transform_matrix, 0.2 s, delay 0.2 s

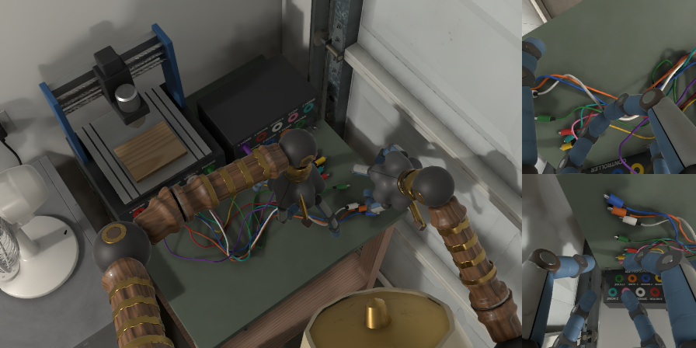R 736 -184 972, 56 22 -80, 23 88 40, 62, tips 0 -41 179, 41 0 179, 0 41 179, -41 0 179. L 706 10 899, 0 0 -100, -78 63 0, 0, tips 0 4 163, 116 0 177, 0 -12 160, -115 0 177. Base. Camera 4 114 2301, 50 -2 -87, -9 -100 -3
right matrix: -0.795 0.234 0.560 0.736 0.413 0.885 0.216 -0.184 -0.445 0.403 -0.800 0.972; gripper: 0.062; thumb: 0.000 -0.041 0.179; index: 0.041 0.000 0.179; middle: 0.000 0.041 0.179; ring: -0.041 0.000 0.179
left matrix: -0.630 -0.776 -0.003 0.706 -0.776 0.630 -0.001 0.010 0.002 0.002 -1.000 0.899; gripper: 0.000; thumb: 0.000 0.004 0.163; index: 0.116 0.000 0.177; middle: 0.000 -0.012 0.160; ring: -0.115 0.000 0.177
base: 0.000 0.000 0.000

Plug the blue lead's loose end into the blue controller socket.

right matrix: -0.795 0.234 0.560 0.736 0.412 0.885 0.215 -0.184 -0.446 0.402 -0.800 0.972; thumb: 0.000 -0.040 0.179; index: 0.040 0.000 0.179; middle: 0.000 0.040 0.179
left matrix: -0.631 -0.776 -0.003 0.707 -0.776 0.631 -0.001 0.010 0.002 0.001 -1.000 0.903; gripper: 0.002; thumb: 0.000 0.012 0.162; index: 0.133 0.000 0.168; middle: 0.000 -0.014 0.160; ring: -0.136 0.000 0.166
